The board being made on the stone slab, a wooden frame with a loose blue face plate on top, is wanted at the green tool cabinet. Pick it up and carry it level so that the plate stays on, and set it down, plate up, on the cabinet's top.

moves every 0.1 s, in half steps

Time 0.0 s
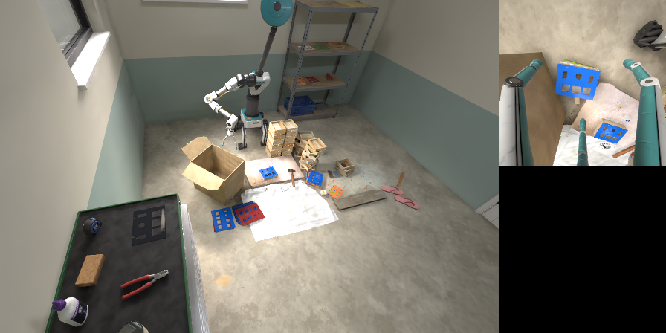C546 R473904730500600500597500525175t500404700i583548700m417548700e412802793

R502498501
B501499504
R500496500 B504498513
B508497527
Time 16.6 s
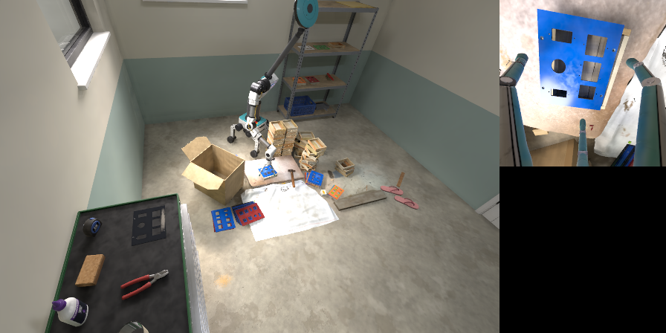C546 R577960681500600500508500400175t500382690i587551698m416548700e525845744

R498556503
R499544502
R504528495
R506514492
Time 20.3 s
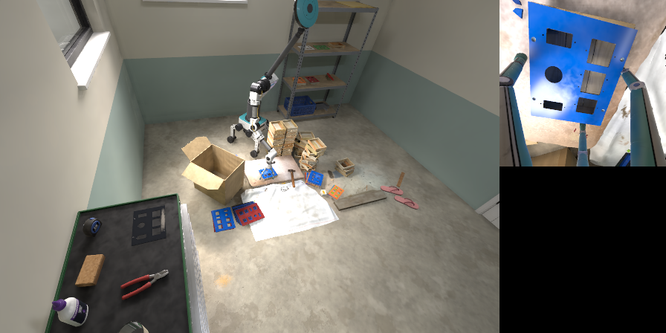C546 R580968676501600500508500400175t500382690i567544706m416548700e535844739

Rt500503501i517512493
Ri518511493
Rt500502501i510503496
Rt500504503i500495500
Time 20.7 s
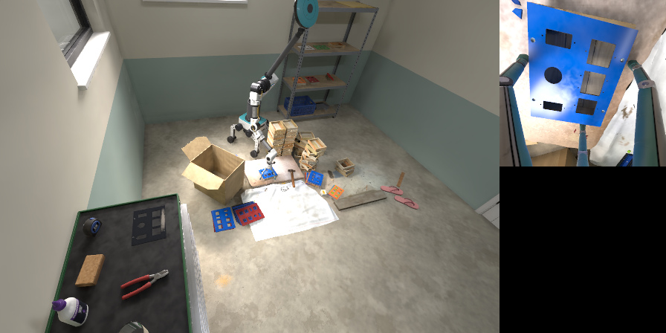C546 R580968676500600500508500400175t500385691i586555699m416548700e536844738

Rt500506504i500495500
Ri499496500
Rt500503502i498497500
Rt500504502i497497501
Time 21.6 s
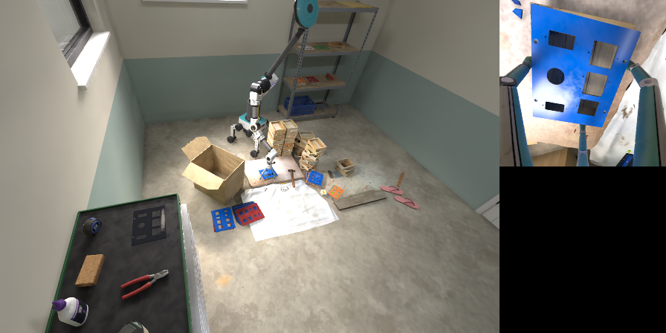C546 R580968676500600500508500400175t500393695i581547700m416548700e536844738

R492494501500508500500t500498500
R488494503500512500500
R486494502500516500500
R486494502500516500500
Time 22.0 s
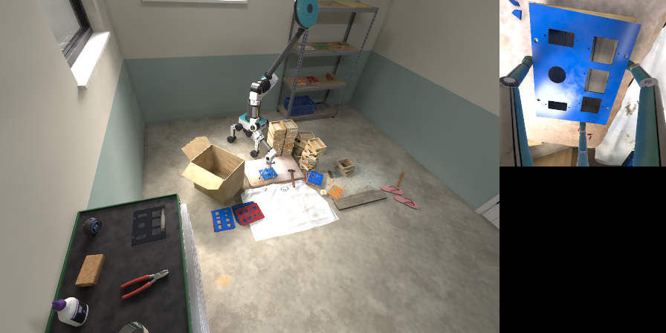C546 R578968676500600500502500400175t500391695i581547700m416548700e535844739

R487494500500516500500t500501500i501500499
hold
R493496502
hold
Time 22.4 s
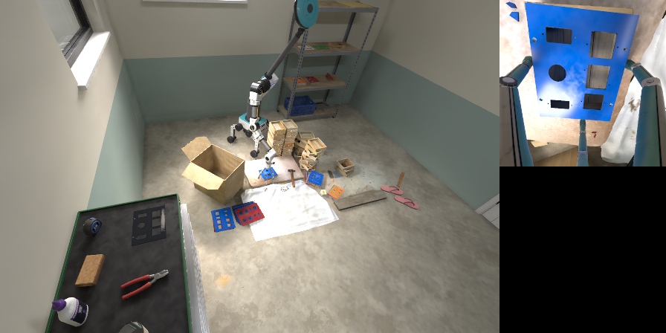C546 R577967676500600500496500400175t500392695i582547699m416548700e534844740

hold
hold
R500496500t500504502i497498500
Ri490494503
Ri482490505
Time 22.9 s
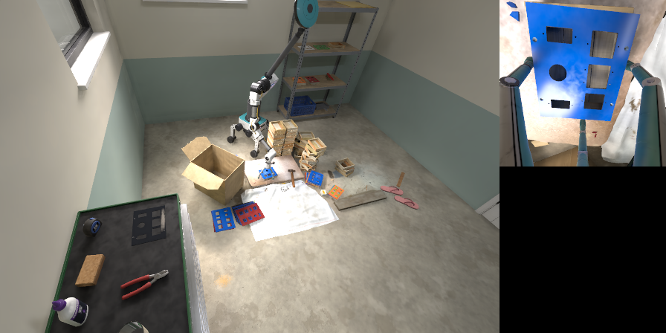C546 R577968676500600500496500400175t500395696i578545700m416548700e534844740

Ri482490505
Ri482490503
Rt500502501i483488503
Rt500504502i484486502
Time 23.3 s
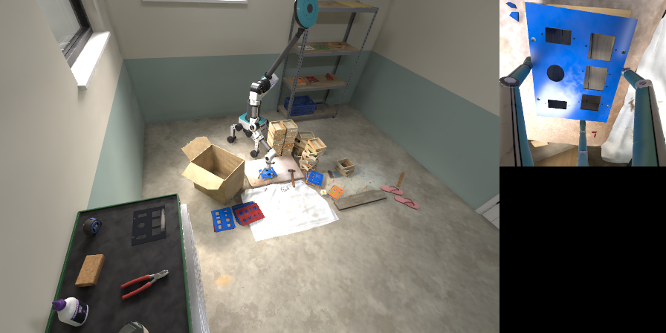C546 R577967676500600500496500400171t500393695i561538704m416548700e534844740

Rt500508504i485484502
Rt500511505i486482502
Rt500515506i487480501
Rt500518506i488480501
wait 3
Rt500510503
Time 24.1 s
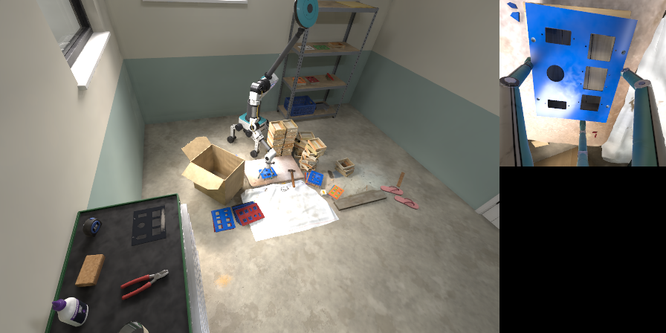C546 R577967676500600501496501400169t500395696i560537704m416548700e534844740

Rt500508502
hold
Rt500510503i487481501
R500496503500500500500i488482501
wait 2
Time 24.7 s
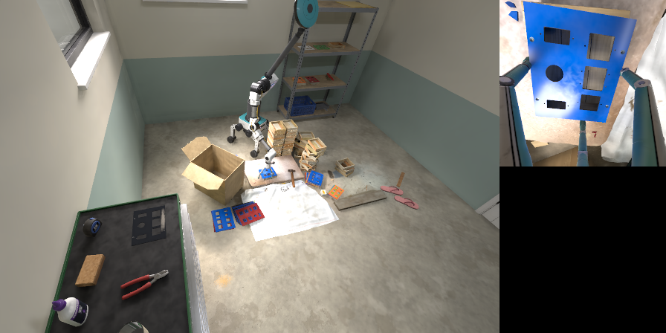C546 R577967676500600500496500400169t500394694i560536704m416548700e534844740

hold
hold
Rt500484493i500500501
Rt500481490i500500501
Rt500481490i500501500
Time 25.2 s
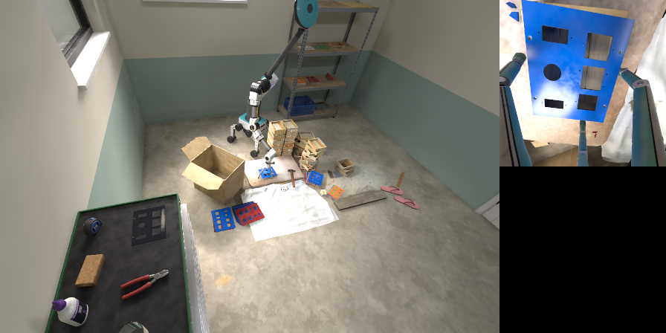C546 R577967676500600500496500400175t500377686i560536705m416548700e534844740

Rt500487492
Rt500501502
Rt500510507
Rt500512508
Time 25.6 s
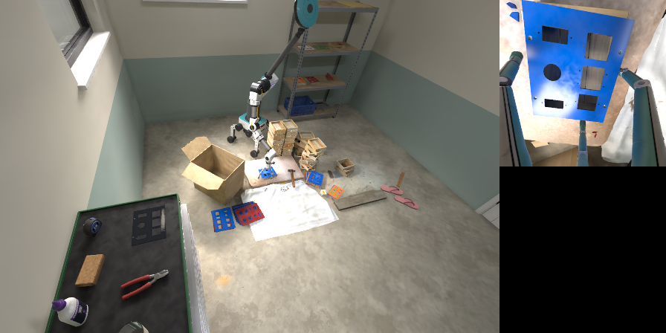C546 R577967676500600500496500400175t500378688i559536705m416548700e534844740

Rt500508505
Rt500504502
Rt500502501
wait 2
Rt500501500i494495499
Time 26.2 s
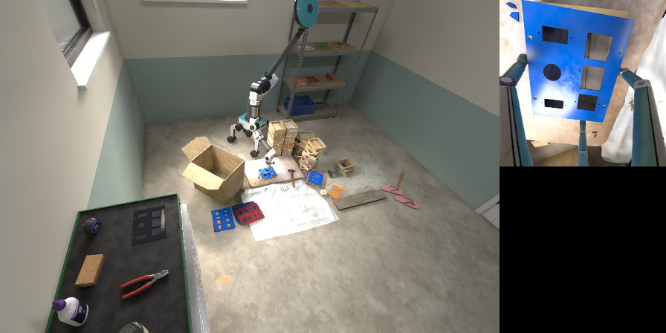C546 R577967676500600500496500400175t500384691i559536705m416548700e534844740

Ri483488501
Ri483488501
R499498502i484487500
Rt500503503i485485500
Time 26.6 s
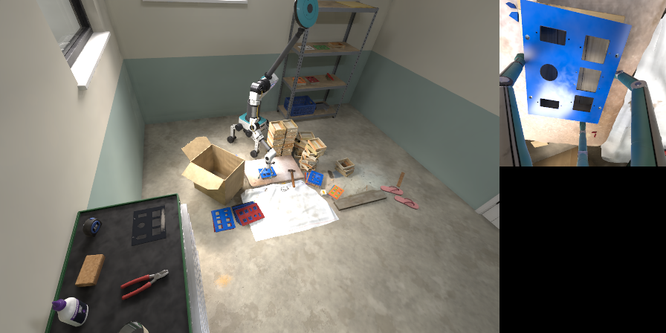C546 R577967676500600500496500400169t500381689i547530705m416548700e534844740

Rt500506505i486484500
Rt500509506i487482499
Rt500516508i487481499
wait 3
Rm501499499
Rm505497501
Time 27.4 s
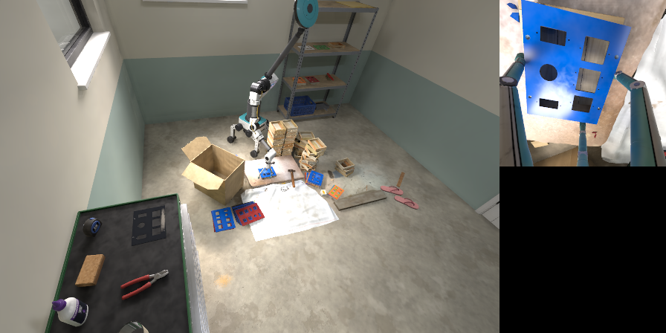C546 R577967676501600500496500400167t500381690i546530705m418547699e534844740

Rm506497501
Rm507496501
Rm506497501
Rm506496501
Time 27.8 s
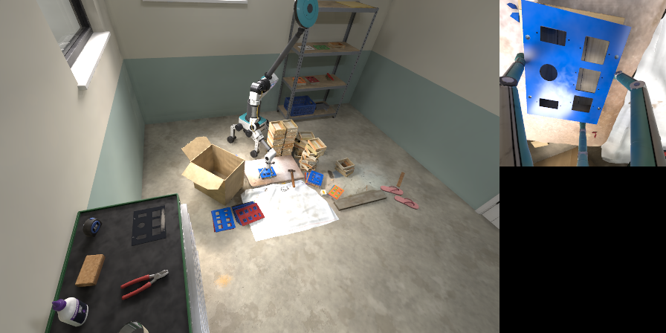C546 R577967676501600500496500400161t500381690i546530705m425543701e534844740

Rm506496500
hold
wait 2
Rm506497499
Rm507496500
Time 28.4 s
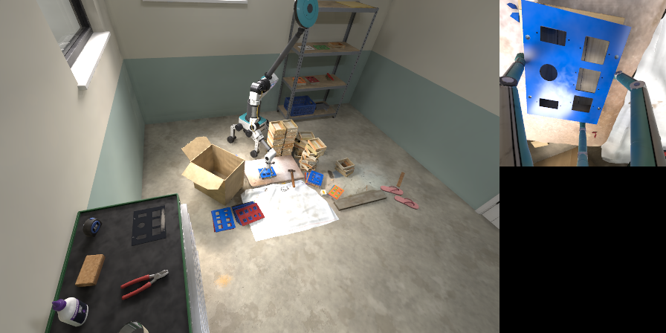C546 R577967676501600500496500400156t500381690i546530705m432539701e534844740

Rm508496500
Rm508496500
Rm507496499
Rm506497499
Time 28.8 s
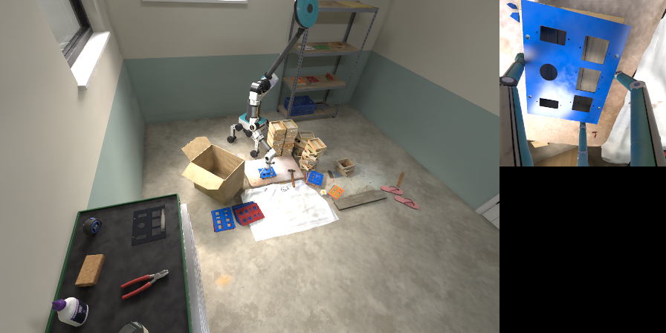C546 R577967676501600500496500400148t500381690i546530705m442533700e534844740

Rm506496499
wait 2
R499496502m500499501
hold
R499494502
R499492502m502498501
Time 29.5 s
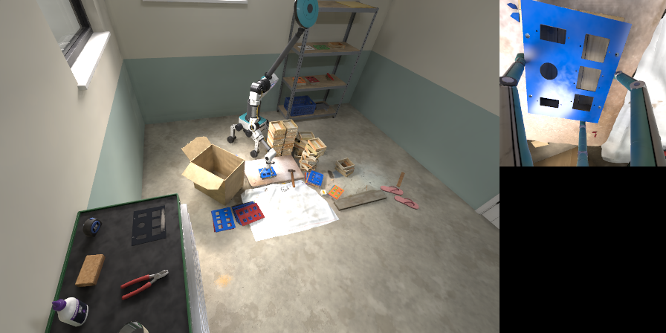C546 R577967676500600500496500400146t500381690i546530705m445532700e534844740

R499490502m503498500
R500486500m504498500
R501484498
R501482498
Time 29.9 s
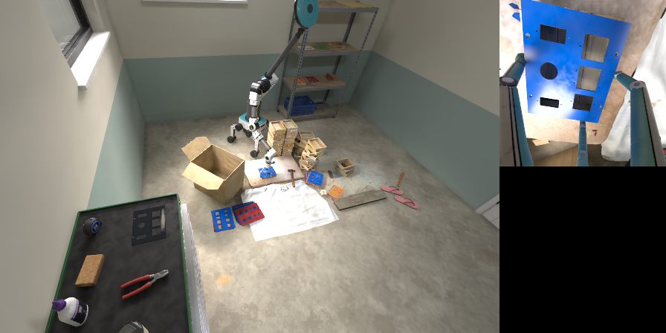C546 R577966676500600500496500400145t500381690i546530705m445531700e533845741

R500484500
R500484500
R500484500
R500486500
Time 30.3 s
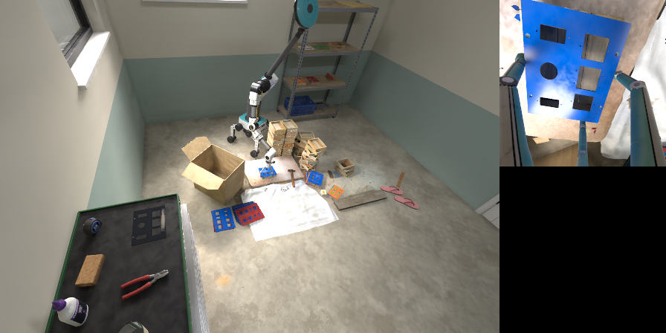C546 R577964676500600500496500400145t500381690i546530705m445531700e532845741

hold
hold
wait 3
R500482503
R500470503
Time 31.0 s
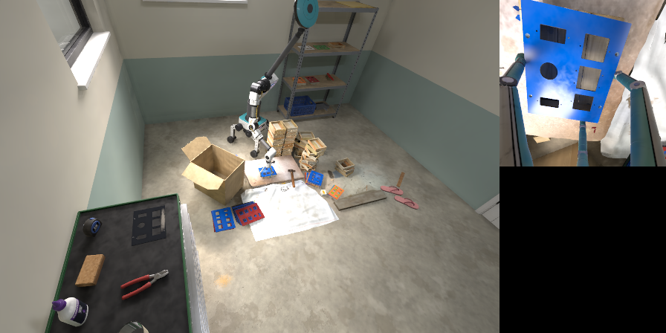C546 R577964676500600500496500400145t500381690i546530705m445531700e531845741

R500452500
R500438500
R500424500
R499412502
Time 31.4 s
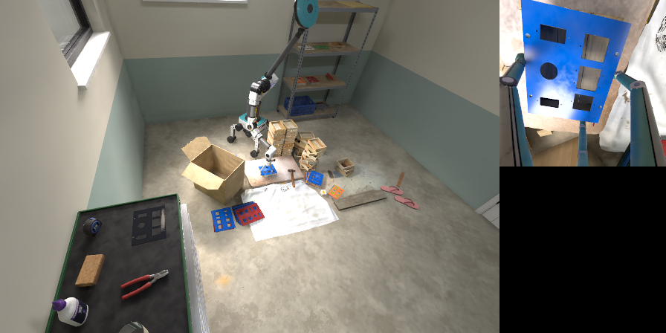C546 R577956676500600500496500400145t500381690i546530705m445531700e526845743

R500396500e459496503
R499382502
R500368500
R500358503503502500500
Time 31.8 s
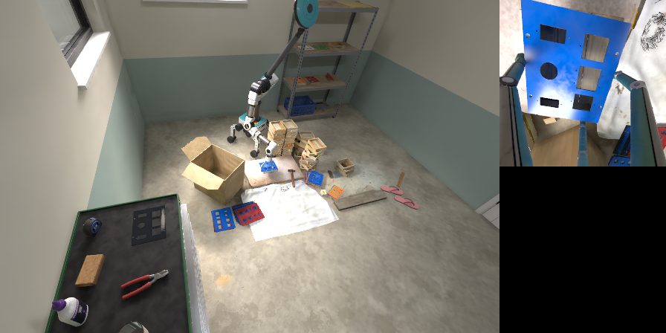C546 R577940676500600499496499400145t500382690i546530705m445531700e519845745

R500350500503506500500
R500344500502510501500
R500342500502512501500
R499342502502514501500
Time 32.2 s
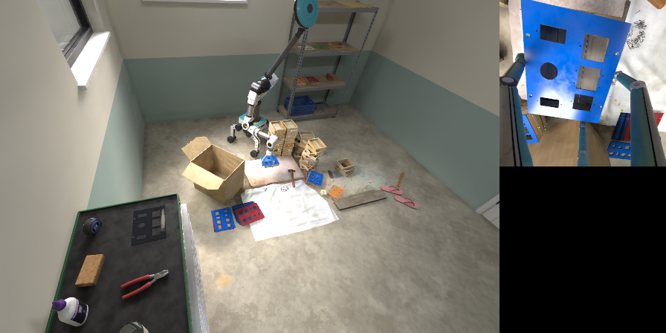C546 R577920676500600500493500400145t500382690i546530705m445531700e516844745

R499342502500514500500
R499342502500514500500e516496474
R497342500500514500500e511490460
R497342498502514501500e463458412
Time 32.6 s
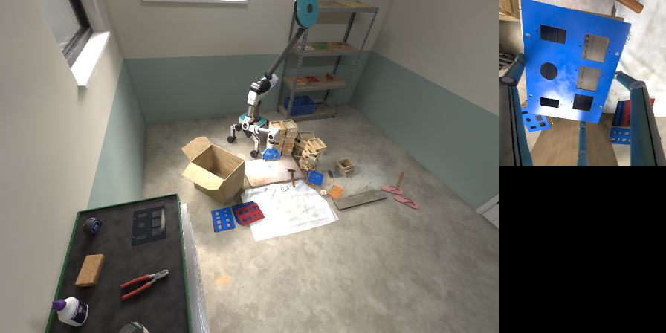C546 R577894676501600499485499401145t500382690i546530705m445531700e517844743

R491342498502514501500e413420369
R483344499502514501500e383386345
R468348502503514500500e380370353
R455352502504514501500e388366375
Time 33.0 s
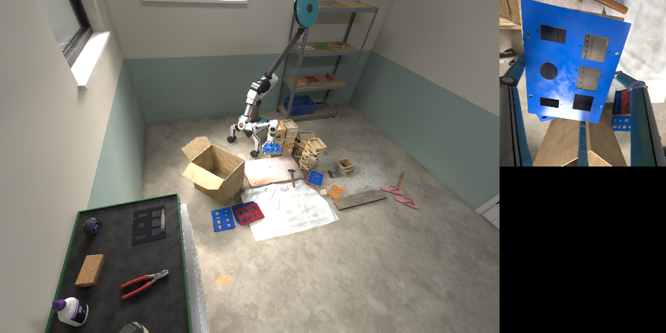C546 R575870675500600498477498403145t500382690i546530705m445531700e503830723

R436360500503514500500e387360402
R420368498503514500500e382354426
R403380494503514500500e373352455
R391392492503514500500e376362483
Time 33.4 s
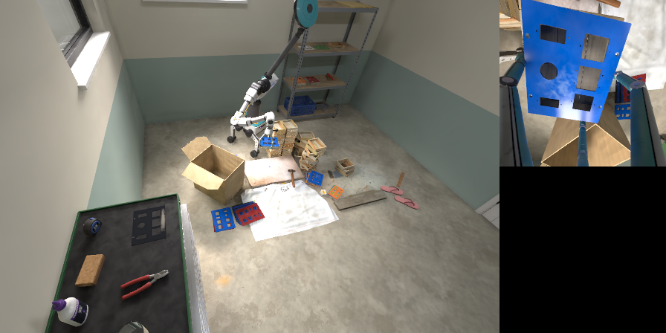C546 R566853675500600499471499404145t500382690i546530705m445531700e484809711

R379410491503514500500e384388515
R372424490503514500500e395418542
R365438490503514500500e406440560
R356446488502514501500e411452573
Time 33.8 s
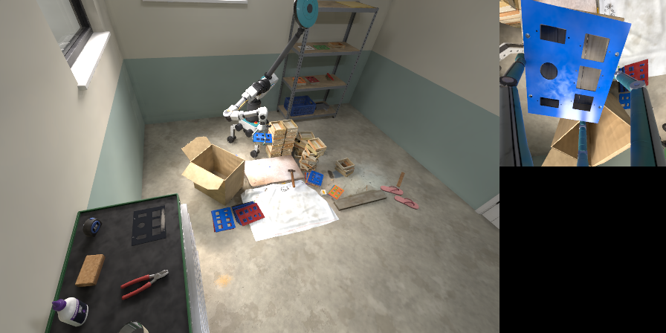C546 R545839673501600500463500407145t500382690i546530705m445531700e467795715

R352452487502514501500e414452579
R349456487500514503500e421450580
R349458487499514502500e425440581
R349460487499514502500e431434580
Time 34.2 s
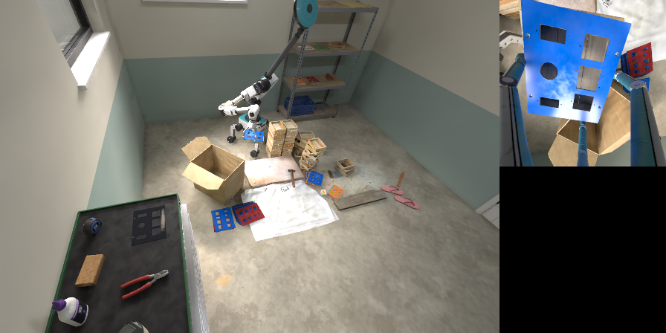C546 R522833671501600500457501410145t500382690i546530705m445531700e455789728

R350460485499514502500e433420577
R349460487500514503500e440412575
R352460487500514503500e445404572
R352458487499514502500e456414568
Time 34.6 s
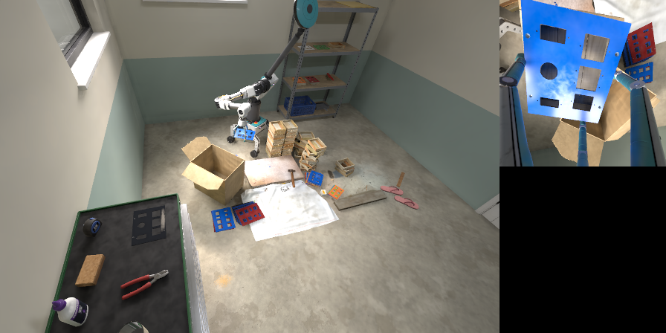C546 R499828669500600501450501413145t500382690i546530705m445531700e445777741

R351458488499514502500e469440558
R352460487500514500500e480468548
R359464487500514500500e487486538
R367466491500512500500
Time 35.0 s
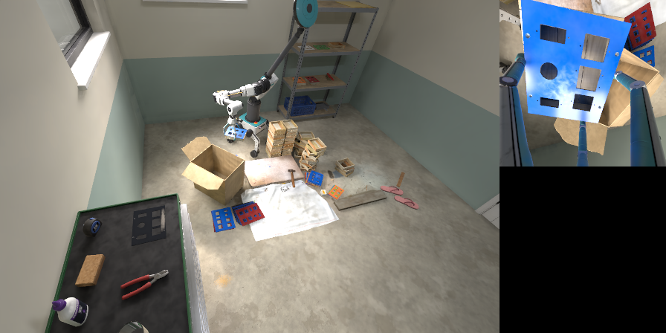C546 R477822666501600500444500417145t500382690i546530705m445531700e441769750

R378470492500510500500
R391472492499510502500
R405474494499510502500
R421478496
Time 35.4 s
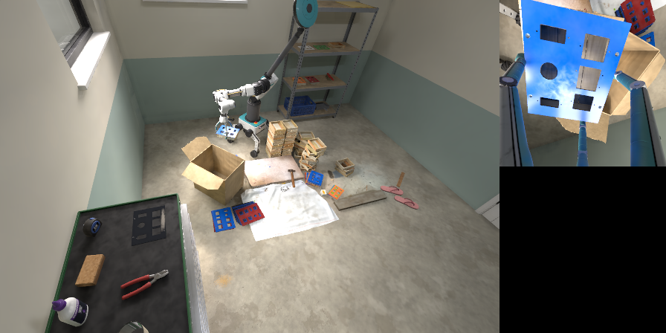C546 R459819665501600500439500420145t500382690i546530705m445531700e440768754

R446482498502506501500
hold
hold
hold
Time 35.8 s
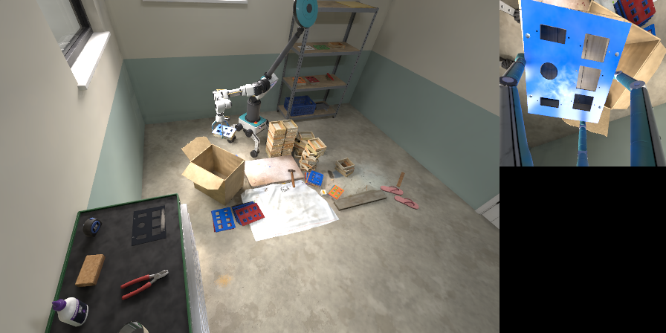C546 R452817665500600501437501422145t500382690i546530705m445531700e440768754

hold
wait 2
R500492503498500499500
R500486503e499498494
R500476503e498498493
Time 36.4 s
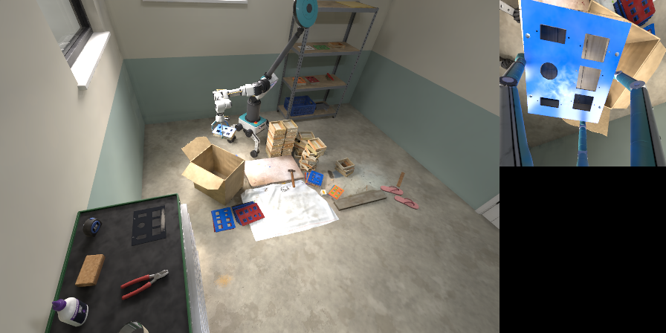C546 R452817664500600500437500422145t500382690i546530705m445531700e440768754

R500468503498500499500e496492489
R500458503e494486488
R500450503e493480487
R500442503e492474484
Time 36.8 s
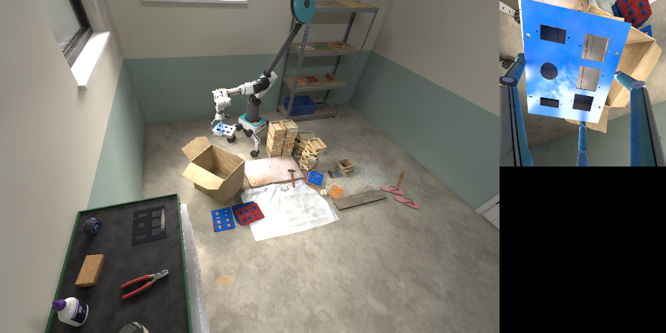C546 R452812664500600499437500422145t500382690i546530705m445531700e439766753

R500434503500500497500e492472481
R499428504e492466481
R500430503e491464483
R500432503e490458484
